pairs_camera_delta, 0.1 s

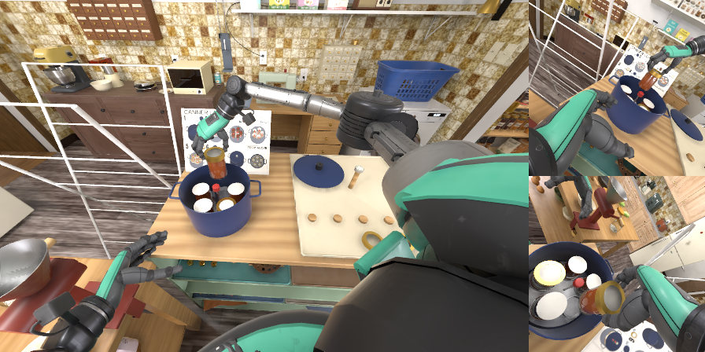R -172 -83 599, -11 59 80, -88 32 -36, 61, tips 17 8 124, 24 85 125, 6 83 126, -10 43 56, -22 42 51. L -231 183 425, 69 -6 73, 64 53 -56, 90, tips 15 6 124, 21 -99 125, 4 -100 125, -13 -100 121, -28 -100 105. Base. Head -32 42. Camera 598, 1 -73 -68

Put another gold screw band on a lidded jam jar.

R: position x=+0 y=+20 z=-55 rotation rx=-0.4 ry=-14.1 rz=-13.4 grip=-15 thumb thumb_x=+1 thumb_y=+36 thumb_z=-8 index index_x=-2 index_y=-21 index_z=-2 middle middle_x=+1 middle_y=-15 middle_z=-3 ring ring_x=+0 ring_y=-1 ring_z=+0 little little_x=+0 little_y=+0 little_z=+0 | L: position x=+1 y=-22 z=-1 rotation rx=+4.2 ry=+3.6 rz=-3.5 grip=+1 thumb thumb_x=+0 thumb_y=+0 thumb_z=+0 index index_x=+0 index_y=-1 index_z=+0 middle middle_x=+0 middle_y=+0 middle_z=+0 ring ring_x=+0 ring_y=-1 ring_z=+0 little little_x=+1 little_y=-1 little_z=+0 | base forward=+0 left=+0 turn_left=+0.0
